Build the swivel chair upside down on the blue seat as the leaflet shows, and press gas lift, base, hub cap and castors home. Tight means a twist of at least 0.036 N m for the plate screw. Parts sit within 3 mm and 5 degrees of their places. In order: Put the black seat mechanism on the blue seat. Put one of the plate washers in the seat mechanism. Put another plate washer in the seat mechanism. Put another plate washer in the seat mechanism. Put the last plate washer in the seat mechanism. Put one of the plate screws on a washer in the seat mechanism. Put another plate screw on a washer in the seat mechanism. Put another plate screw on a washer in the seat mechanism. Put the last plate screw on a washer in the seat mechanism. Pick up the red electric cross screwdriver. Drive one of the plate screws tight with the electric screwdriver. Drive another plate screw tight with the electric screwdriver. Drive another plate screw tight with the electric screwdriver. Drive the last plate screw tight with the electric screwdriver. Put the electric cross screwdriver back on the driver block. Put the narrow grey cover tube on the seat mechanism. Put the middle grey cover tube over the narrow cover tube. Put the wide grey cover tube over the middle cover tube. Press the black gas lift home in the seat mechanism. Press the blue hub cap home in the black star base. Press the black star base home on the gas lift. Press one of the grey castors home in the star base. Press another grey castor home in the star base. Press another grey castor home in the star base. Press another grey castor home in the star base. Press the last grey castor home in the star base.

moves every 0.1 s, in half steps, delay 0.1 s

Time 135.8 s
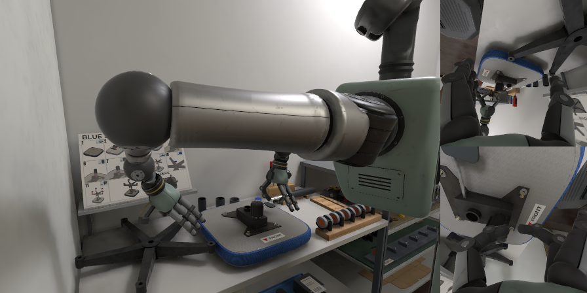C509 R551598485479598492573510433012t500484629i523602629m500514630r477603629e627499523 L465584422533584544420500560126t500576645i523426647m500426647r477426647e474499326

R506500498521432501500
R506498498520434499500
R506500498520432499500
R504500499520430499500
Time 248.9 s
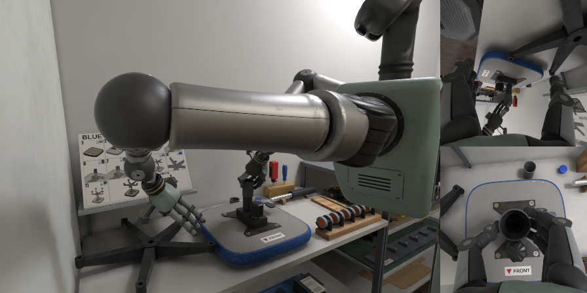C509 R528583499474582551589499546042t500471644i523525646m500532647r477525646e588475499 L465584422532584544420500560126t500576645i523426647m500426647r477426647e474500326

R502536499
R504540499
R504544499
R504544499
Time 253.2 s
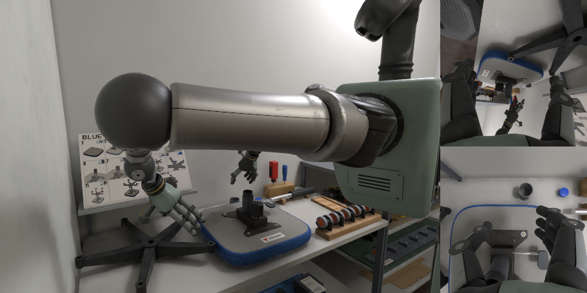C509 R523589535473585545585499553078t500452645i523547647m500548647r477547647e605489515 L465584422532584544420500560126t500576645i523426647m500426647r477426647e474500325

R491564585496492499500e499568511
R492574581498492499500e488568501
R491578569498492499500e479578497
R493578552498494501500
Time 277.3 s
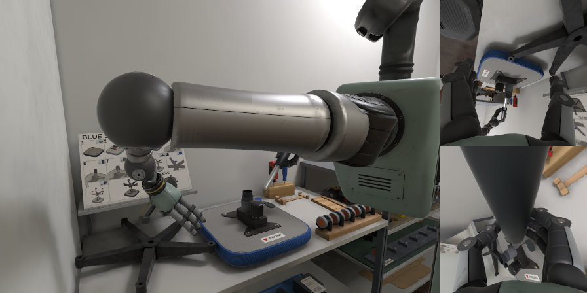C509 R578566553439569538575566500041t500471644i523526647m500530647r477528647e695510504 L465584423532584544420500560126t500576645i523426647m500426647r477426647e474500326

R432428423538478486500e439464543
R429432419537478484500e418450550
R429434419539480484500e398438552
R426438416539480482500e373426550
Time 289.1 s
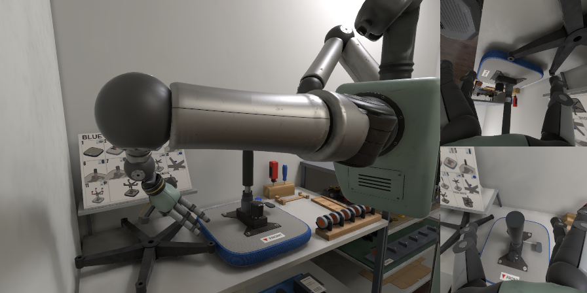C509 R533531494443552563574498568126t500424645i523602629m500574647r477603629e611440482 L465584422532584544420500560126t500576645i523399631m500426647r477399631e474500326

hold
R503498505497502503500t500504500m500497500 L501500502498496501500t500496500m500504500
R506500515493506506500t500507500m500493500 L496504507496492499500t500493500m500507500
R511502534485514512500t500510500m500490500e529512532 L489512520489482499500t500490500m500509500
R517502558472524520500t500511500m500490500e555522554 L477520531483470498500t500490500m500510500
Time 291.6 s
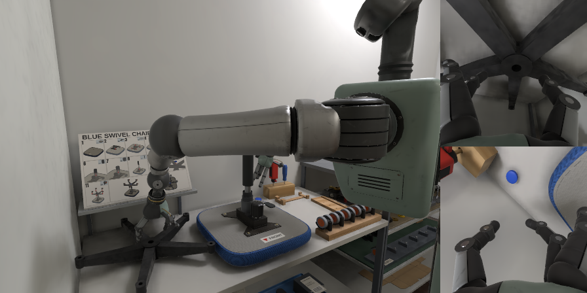C509 R551594571471585543466533412047t500465645i523602630m500530646r477602630e639501524 L432614456479596520429500429091t500555645i523404635m500446647r477398629e473514379

R511584541476562519500
R511584541478562518500e447560493
R510576537481554515500e446556489
R507562527485542512500e449552488
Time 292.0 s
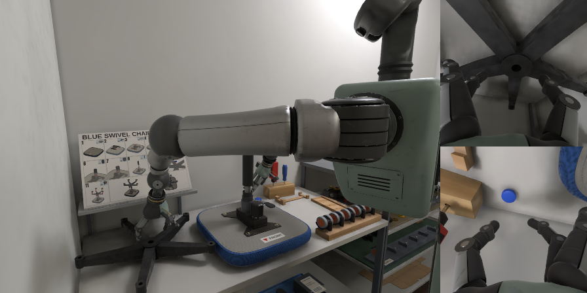C509 R553613581478590538425510435050t500465645i523603629m500533647r477602629e629514523 L432614456479596520429500429091t500555645i523404635m500446647r477398629e473514379

R506544517492528508500
R504524507497514503500
R500510500
R499500498500502500500
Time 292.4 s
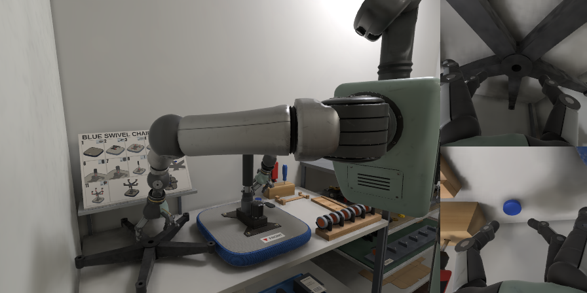C509 R554625586481592536411500454050t500465645i523603629m500533647r477602629e622522521 L432614456479596520429500429091t500555645i523404635m500446647r477398629e473514379

hold
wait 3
R499496498
hold
hold
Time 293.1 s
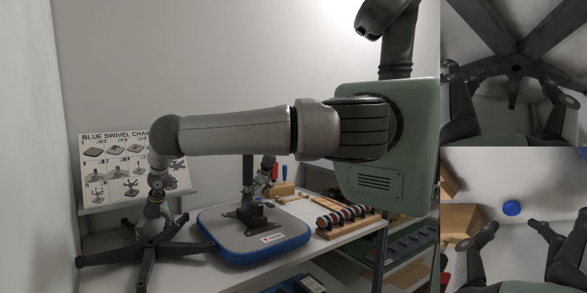C509 R554625586482592536411500454050t500465645i523603629m500533647r477602629e622523521 L432614456479596520429500429091t500555645i523404635m500446647r477398629e473514379

hold
R500506500
R500516500
R502524501
R503528503
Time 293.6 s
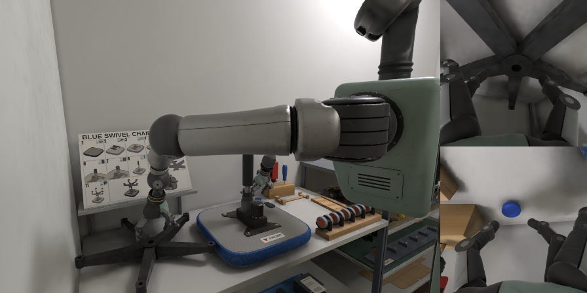C509 R554627586482592535411500454050t500465645i523603629m500533647r477602629e620524521 L432614456479596520429500429091t500555645i523404635m500446647r477398629e473514379

R502528501
R499524498
R501516498
R501510498
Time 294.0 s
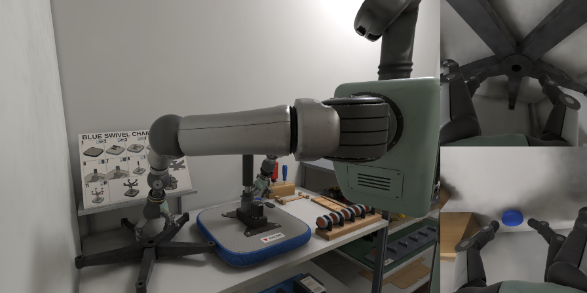C509 R554633587482592535411500454050t500465645i523603629m500533647r477602629e617529519 L432614456479596520429500429091t500555645i523404635m500446647r477398629e473514379

hold
hold
hold
Rt500504500m500496500
Rt500507500m500493500
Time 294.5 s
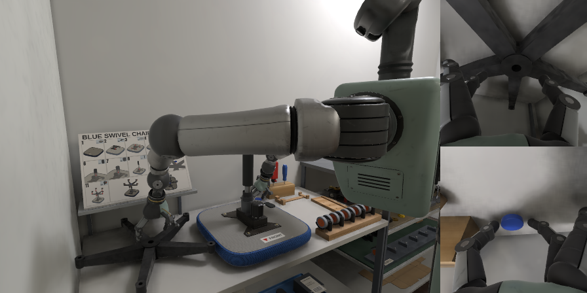C509 R554635587482592536411500454050t500465645i523603629m500533647r477602629e617530519 L432614456479596520429500429091t500555645i523404635m500446647r477398629e473514379

Rt500510500m500490500
Rt500506500m500495500
Rt500506500m500495500
R501498498t500503499i500499501m500495499r500499501
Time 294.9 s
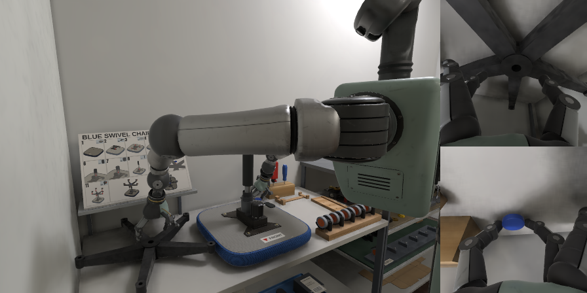C509 R554635587482592536411500454035t500473645i523603629m500526647r477602629e617530519 L432614456479596520429500429091t500555645i523404635m500446647r477398629e473514379

Rt500506498i500495504m500489497r500497503
Rt500509497i500494505m500484495r500494505
Ri500494505r500494505
Rt500510497i500494505m500484495r500494505
Ri500494505r500494505
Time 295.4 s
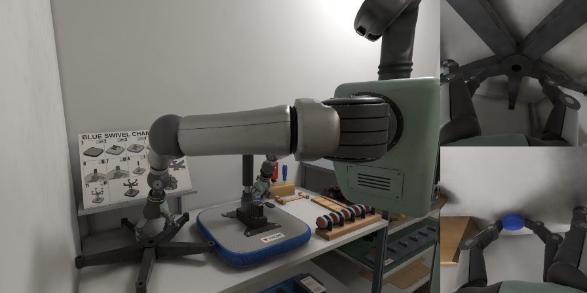C509 R554635587482592536411500454033t500473645i523597634m500524647r477597634e617530519 L432614456479596520429500429091t500555645i523404635m500446647r477398629e473514379

Ri500493505r500493505
Ri500493504r500493504
Ri500495503r500493504 L501504496
Ri500494503r500493504 L500514492
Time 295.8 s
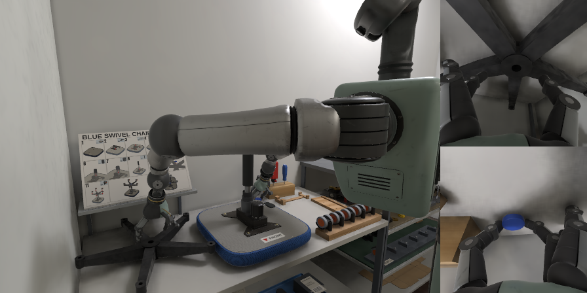C509 R554635587482592536411500454033t500474645i523588640m500524647r477589639e617530519 L432614456479596521429500429091t500555645i523404635m500446647r477398629e473514379

Ri500493504r500493504 L499526490
Rr500493504 L500534492500498500500
L500538494
L501534496
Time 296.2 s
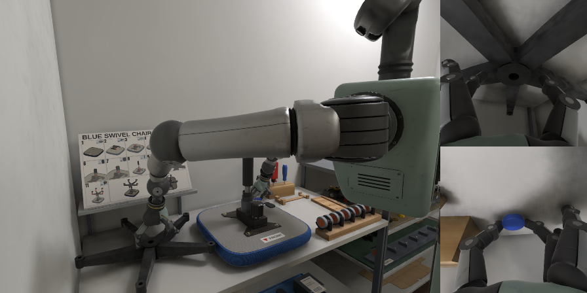C509 R554635587481592535411500454033t500474645i523585642m500524647r477581644e617530519 L432621455479596520430500429091t500555645i523404635m500446647r477398629e473517379

L501528498
L501520498
L503512497
hold
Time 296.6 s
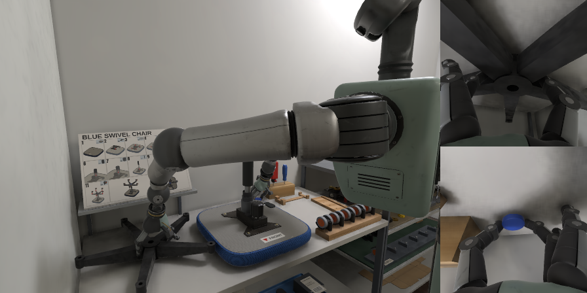C509 R554635587481592535411499454033t500474645i523584642m500524647r477579645e617530519 L432627454479596520430500429091t500555645i523405635m500446647r477398629e474521380

hold
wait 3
L502496499
hold
hold
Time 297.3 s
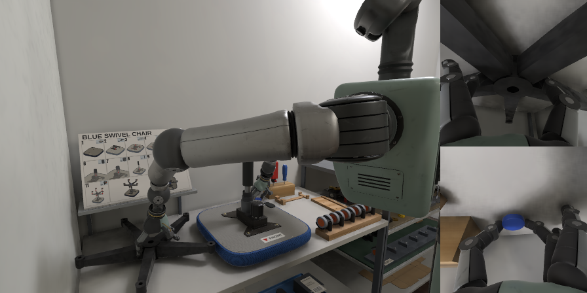C509 R554635587481592535411499454033t500474645i523584642m500524647r477579645e617530519 L432627455479596520430500429091t500555645i523404635m500446647r477398629e474522380

hold
Lt500495500i500493494m500503500
Lt500491500m500507500
Lt500488500m500510500
Lm500511500
Lt500494500m500511500
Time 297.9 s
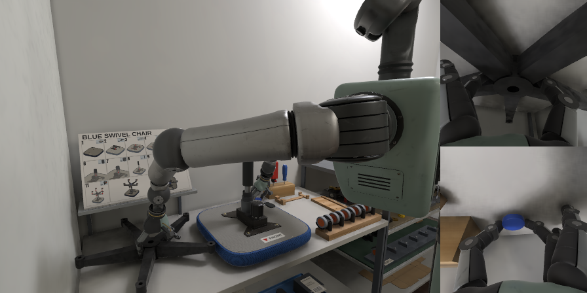C509 R554635587481592535411499454033t500474645i523584642m500524647r477579645e617530519 L432627455479596520430500429079t500548645i523400632m500452647r477398629e475522380

Lt500495500m500511500
Lt500495500m500505500
Lt500501500m500508499
Lt500487499i500501500m500526494r500503502
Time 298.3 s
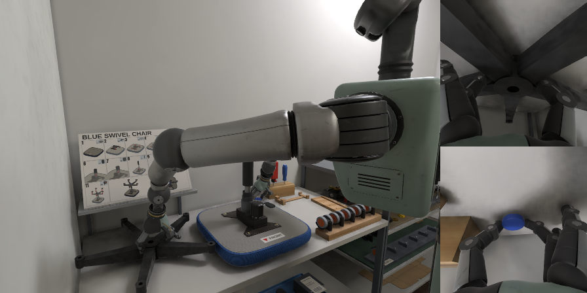C509 R554635587481592535411499454033t500474645i523584642m500524647r477579645e617530519 L432627455479596520430500429066t500544645i523400631m500461647r477398629e475522380

Lt500475496i500504503m500542486r500506505
Lt500470494i500506505m500545483r500508506
Lt500466492i500505504m500547481r500506505
Lt500467491i500504503m500547480r500504503
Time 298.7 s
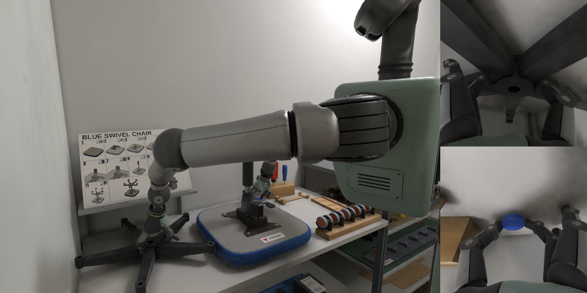C509 R554635587481592535411499454033t500474645i523584642m500524647r477579645e617530519 L432627455479596520430500429061t500543645i523407637m500464646r477407637e475522380

Lr500503502
Li500503502m500548480
R501496498 L502496499
R502494499 L502492499
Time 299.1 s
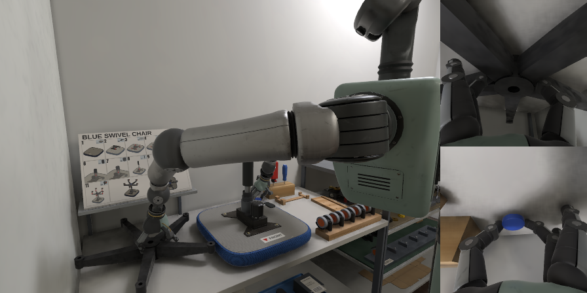C509 R554635587481592535411499454033t500474645i523584642m500524647r477579645e617530519 L432627455479596520430500429061t500542645i523410640m500464646r477408638e474522380

R502486499 L502484499t500468492i500501500r500504503
R501478498 L502472499
R503466495 L503458497i500503501
R506454490501500502500i500498501r500499500 L507448494501502502500i500505503r500502501e494468491
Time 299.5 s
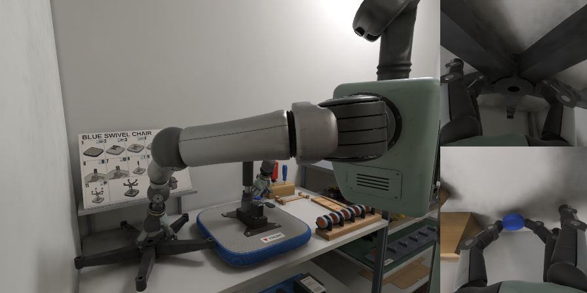C509 R554632587482592536411500454033t500474645i523581644m500524647r477579645e618528519 L432625454480596520430500429061t500542645i523412640m500464647r477410640e474521380

R510440483 L515440486501508502500i500506503
R518426475499498502500e545452515 L529442476500512500500i500506503
R533420467e561446513 L542452462500516500500
R551426460499500502500 L553460451500522500500i500504502
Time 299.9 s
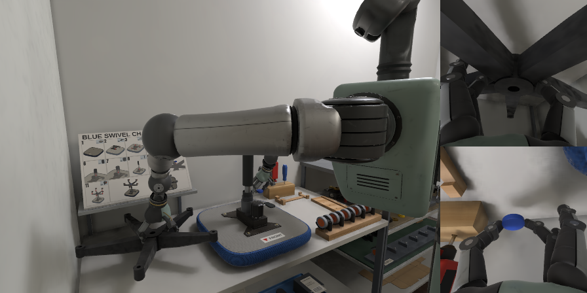C509 R556618583480591535411498454033t500474645i523580645m500524647r477578645e627520523 L436614451481596521425500433061t500542645i523419644m500464647r477412641e472513374

R571446463 L565468442500528500500
R590472472498500501500 L576472435500532500500
R602498488 L581474429502532499500
R608514503 L579476430502532499500
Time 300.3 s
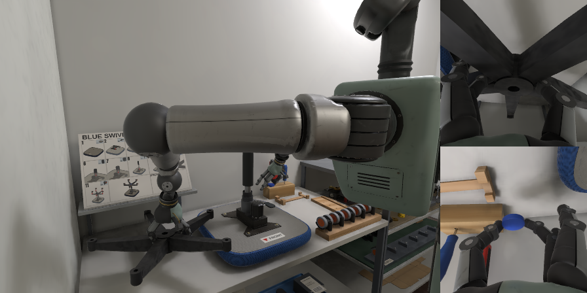C509 R573609576479591535411497454033t500474645i523580645m500524647r477578645e648512524 L452609438486596524413500451061t500542645i523422645m500464647r477412641e469508357

R604516516501500498500 L577474432502532499500e505490426
R591510524e548498487 L574470435502530499500e509488431
R566502524501500498500 L563460442502526499500e512488435
R544494517 L551446451502522499500e513480441
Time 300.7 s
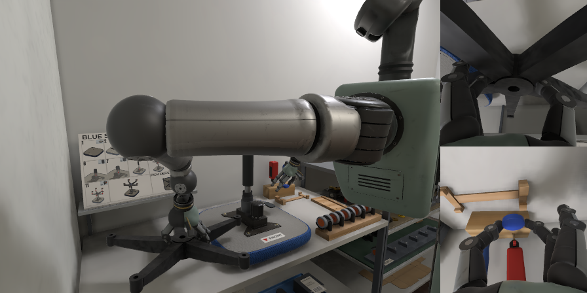C509 R594612580481592535411499454033t500474645i523580645m500524647r477578645e665512520 L469605424493596527404500473061t500542645i523422645m500464647r477412641e470506339

R525496508 L536432466502516501500
R509496504 L524416479501512502500
L513402493500506500500
L502394508
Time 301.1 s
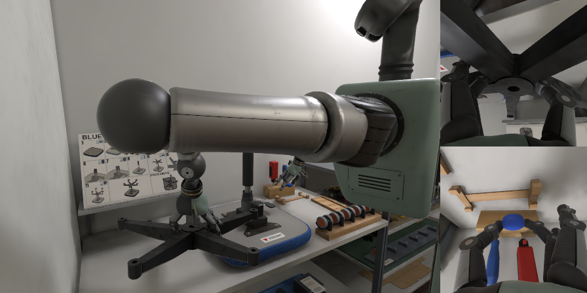C509 R598611582481592536411500454033t500474645i523580645m500524647r477578645e668512519 L476590417496596528401500485061t500542645i523422645m500464647r477412641e473501327

L496390518
L496388524e502454522
L495388528e503448526
L494388533e506438531
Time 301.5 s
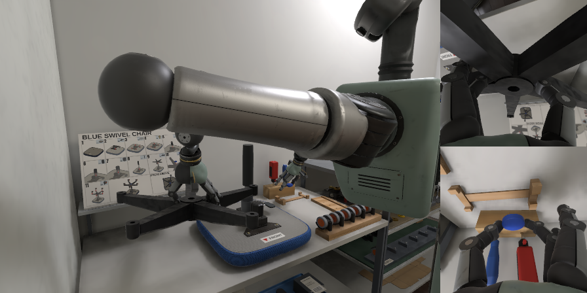C509 R598611582481592536411500454033t500474645i523580645m500524647r477578645e668512519 L476567421496596528401500485061t500542645i523422645m500464647r477412641e474493328

L494390533e514422531
L495390535e521416534
L499394535501500502500e526416537
L506400538e527424540
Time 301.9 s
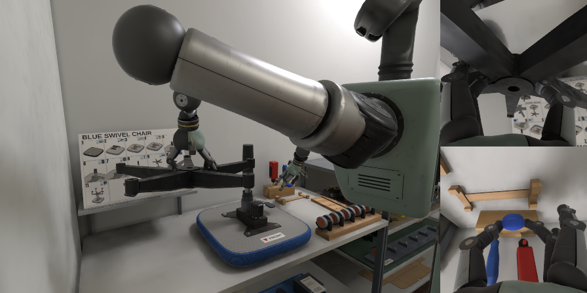C509 R598611582481592536411500454033t500474645i523580645m500524647r477578645e668512519 L474545429496596528401501484061t500542645i523422645m500464647r477412641e477478335

L516408543e530428544
L528418551e530436550
L540430558e527448557
L552444563e525460564
